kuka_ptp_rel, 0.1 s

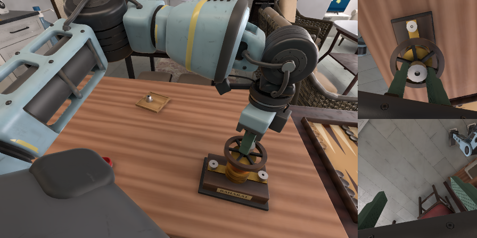R joints 137 34 55 132 63 97 7, 14 -527 1052, 0 0 -100, 0 100 0, 110. L joints 138 27 -101 101 -74 85 162, 489 93 981, 0 0 -100, 100 0 0, 30. Torso joints 381. Base. Head 40 42. Camera 188 53 1290, 57 47 -67, 64 -77 0

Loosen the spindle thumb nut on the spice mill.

L: PTP_REL {A1 -0.84, A2 0.15, A3 1.23, A4 -0.05, A5 -0.55, A6 0.91, A7 -11.34}
L: GRIP(45.2)
